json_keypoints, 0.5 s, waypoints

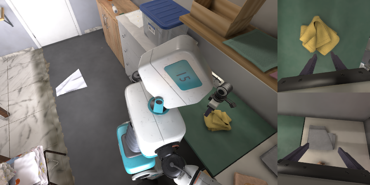R 642 -421 585, 42 4 -91, 11 -99 0, 128. L 476 33 506, 0 0 -100, -88 -48 0, 60. Base. Camera -99 -321 1452, 14 57 -81, 96 -29 -4
{"right": {"points": [592.1, -426.6, 694.2, 633.9, -347.8, 585.0, 650.5, -494.8, 585.4]}, "left": {"points": [476.7, 32.2, 626.4, 441.1, 13.5, 506.4, 511.4, 51.7, 506.3]}, "base": [0.0, 0.0, 0.000]}

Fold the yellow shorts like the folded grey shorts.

{"right": {"points": [584.0, -423.0, 695.8, 625.0, -343.8, 586.6, 643.3, -490.6, 587.3]}, "left": {"points": [476.3, 32.4, 614.0, 440.8, 13.7, 494.1, 511.1, 51.9, 494.0]}, "base": [-0.2, 0.1, 0.000]}
